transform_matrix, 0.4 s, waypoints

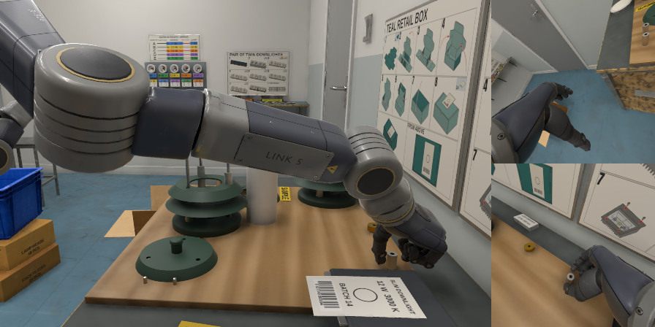R 583 -542 33, 20 35 -92, 87 -49 0, 16, tips 15 25 124, 15 69 125, 6 43 74, -10 40 66, -22 39 59. L 435 273 119, 0 0 -100, -100 0 0, 96, tips 15 12 123, 21 -106 124, 4 -106 125, -13 -107 122, -28 -104 102. Base. Camera 67 -813 321, 60 76 -25, 79 -62 0
right matrix: 0.446 0.873 0.197 0.583 0.800 -0.487 0.351 -0.542 0.402 0.001 -0.915 0.033; gripper: 0.016; thumb: 0.015 0.025 0.124; index: 0.015 0.069 0.125; middle: 0.006 0.043 0.074; ring: -0.010 0.040 0.066; little: -0.022 0.039 0.059
left matrix: 0.000 -1.000 -0.002 0.435 -1.000 0.000 0.001 0.273 -0.001 0.002 -1.000 0.119; gripper: 0.096; thumb: 0.015 0.012 0.123; index: 0.021 -0.106 0.124; middle: 0.004 -0.106 0.125; ring: -0.013 -0.107 0.122; little: -0.028 -0.104 0.102
base: 0.000 0.000 0.000

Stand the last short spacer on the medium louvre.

right matrix: 0.446 0.873 0.198 0.583 0.799 -0.488 0.351 -0.542 0.403 0.002 -0.915 0.032; gripper: 0.009; thumb: 0.015 0.030 0.124; index: 0.015 0.065 0.125; ring: -0.010 0.040 0.065; little: -0.021 0.039 0.059
left matrix: 0.000 -1.000 -0.001 0.435 -1.000 0.000 0.000 0.273 0.000 0.001 -1.000 0.119
